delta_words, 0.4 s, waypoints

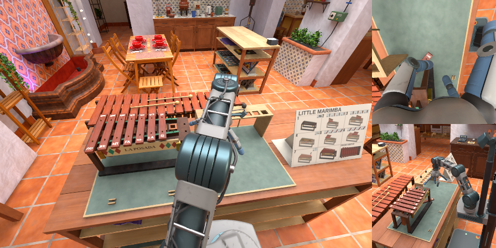R 122 505 445, -1 100 0, -64 0 -77, 42, tips 0 -16 158, 123 0 138, 0 45 158, -126 0 136. Base. Head -8 43. Camera 722, 0 68 73, 100 0 0

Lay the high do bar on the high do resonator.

R right 31 down 134 near 9 tipaway 3 tipleft 3 open 1t500500500i502500497m500501500r500500500 B500500500
